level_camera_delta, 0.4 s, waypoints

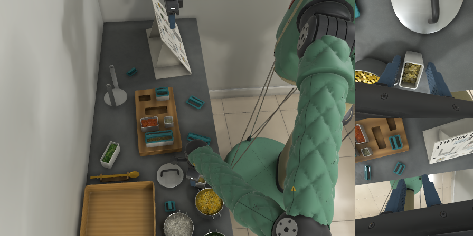R -28 816 1086, 0 100 0, -14 0 99, 30. L 65 1171 559, 1 100 0, 30 0 95, 48. Base. Camera 2017, 0 81 59, 100 1 0

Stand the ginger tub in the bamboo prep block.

R500500500 L500506500500500500500 B500500500
